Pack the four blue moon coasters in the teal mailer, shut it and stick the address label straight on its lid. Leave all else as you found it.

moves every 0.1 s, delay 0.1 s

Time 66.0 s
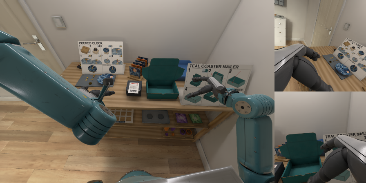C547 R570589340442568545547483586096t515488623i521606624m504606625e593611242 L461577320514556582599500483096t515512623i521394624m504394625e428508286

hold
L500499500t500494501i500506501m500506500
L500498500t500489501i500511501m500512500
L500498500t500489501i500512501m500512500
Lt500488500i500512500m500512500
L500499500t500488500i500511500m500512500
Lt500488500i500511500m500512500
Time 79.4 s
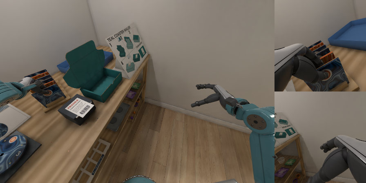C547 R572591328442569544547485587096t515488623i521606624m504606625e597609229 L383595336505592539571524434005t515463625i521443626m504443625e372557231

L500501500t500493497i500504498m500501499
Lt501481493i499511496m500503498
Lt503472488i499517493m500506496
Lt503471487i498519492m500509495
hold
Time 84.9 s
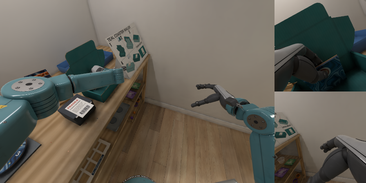C548 R572591328442569544547485587096t515488623i521606624m504606625e597608229 L441601373463582545581552472005t515463625i521443625m503444625e434554291

L504506499498500498500t500509499i500491499m500491500
L504507498496500495500t500504500i500497500m500497501
L503506499496499494500t500507499i500494500m500494500
L503507499496499494500t500505500m501496500
L503507500495499493500t500511499i500492500m501491500
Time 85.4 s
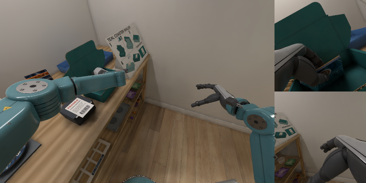C547 R572591328442569544547485587096t515488623i521606624m504606625e597608230 L443604372466584543582549470018t515470624i521437625m503437625e435556291

L502507500495499493500t500505500i500497500m501497500
L502508500495499493500t500509499i500494500m500494500
L502509499494499493500t500506500
L501509500494499493500t500510500i500492500m500492500
L500509500494499492500t500506500i500496500m500496500
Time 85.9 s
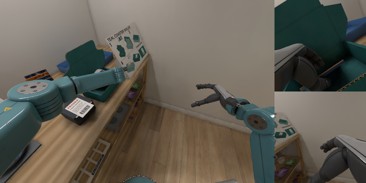C547 R572591328442569544547485587096t515488623i521606624m504606625e597608229 L445608372476591534588535468039t515482624i521429625m504428625e435557291

L500509500495500493500t500508500i500493500m500493500
L500509500496500494500t500504500i500496500m500496500
L500509501496500494500t500506500i500493500m500494500
L500508501496499495500t500502500i500496500
L499507500497499495500t500502500i500495500m500495500
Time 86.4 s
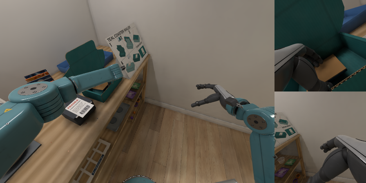C547 R572591328442569544547485587096t515488623i521606624m504606625e597608229 L445613372487596526592521466058t515492624i521420625m504420625e436558290

L500506500497500495500t500499500i500496500m500496500
L499504500497500496500t500500501i500496500m500496500
L500503500498500496500e500496500
L500502500499500496500t500501500i500497500m500497500
L500501500499500497500
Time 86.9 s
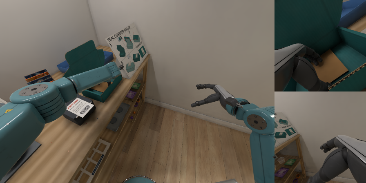C548 R572591328442569544547485587096t515488623i521606624m504606625e597608229 L445616372495598520593512466065t515494624i521414625m504414625e436558290

L500501500
hold
hold
hold
hold
L501491500t500499500i500502500m500502500
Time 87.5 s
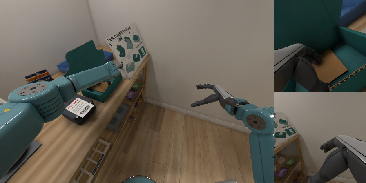C547 R572592329442569544547485587096t515488623i521606624m504606625e597609229 L445617372498598520593509465068t515494624i521412625m504412625e435558290

L502480499500500501500t500496500i500503500m500503500
L504467499501500503500t501495500i500502500m500501500
L506458498503500504500t501487500i500507500m500503500
L507453496504500505500t500495500i500505500m500505500
L505452492503500505500t500495500i500507500m500507500e491475502
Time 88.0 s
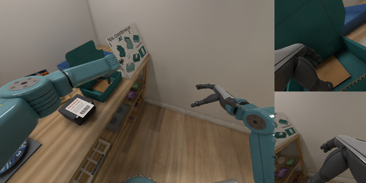C547 R572592329442569544547485587096t515488623i521606624m504606625e597609229 L447604371495597522593513466059t515489624i521415625m504414625e433552291

L499456484502501503500t500497500i500506500m500511500e480475499
L492461475501501500500t500494500i500507500m500512500
L486466467500500497500t500490500i500511500m500512500
L482469463500500495500t500490500i500512500m500511500
L479470462500501494500t500491500i500510500m500505500e455476481
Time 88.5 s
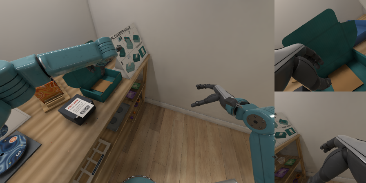C547 R572591328442569544547485587096t515488623i521606624m504606625e597609229 L445582361492596526592517465037t515480624i521427625m504429625e421541289

L476470463500502494500t500498500m500504500e455465475
L472471464499502493500t500497500i500503500m500502500e457463470
L468473467499502493500t500497500e458473466
L463476472500503493500t500494499i500505499m500502500
L458479478501504493500t500499500i500500499m500501500
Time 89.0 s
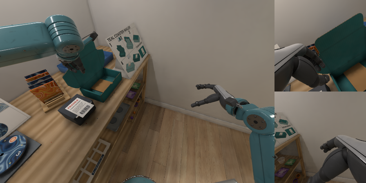C547 R572591328442569544547485587096t515488623i521606624m504606625e597609229 L431565341504596528592507462019t516471624i521437625m504437625e393526270

L453487488502505494500t500496499i500503499m500502499
L450495499502506496500t500501501i500498501m500499500
L450504509503506498500i500498501m500499500
L451511515504507500500
L454517519504507502500
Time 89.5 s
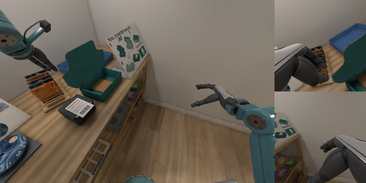C547 R572592328442569544547485587096t515488623i521606624m504606625e597609229 L407562339515594531588502453017t515469625i521438625m504437625e378531252

L456520520504507504500
L457523520504507505500
L457525518504508507500
L457527514504509508500
L458527510505509509500e494509487
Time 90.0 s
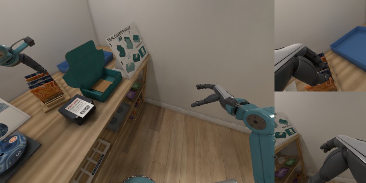C547 R572592328442569544547485587096t515488623i521606624m504606625e597609229 L386571347512593534581511442018t515470625i521437625m504437625e375537247

L464523505504508509500
L471517501503506507500
L484510499502504504500
hold
L500501500
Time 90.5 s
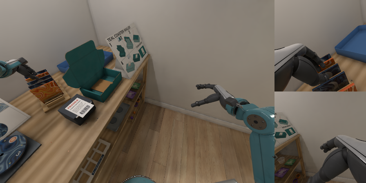C547 R572591328442569544547485587096t515488623i521606624m504606625e597609229 L369581349505592538571524434018t515470625i521437625m504437625e373541241

hold
hold
L500508500
L501515500
L501519501
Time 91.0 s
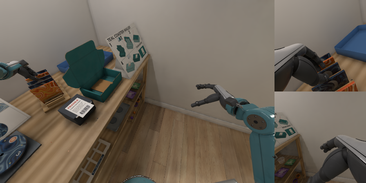C547 R572591328442569544547485587096t515488623i521606624m504606625e597609230 L368584349505592538571524433018t515470625i521437625m504437625e373541241

L501519501
L500518500
L500515499t500496500i500503500m500502501
L500512500t500494500i500505500m500504500
L500508500t500494500i500506500m500505500
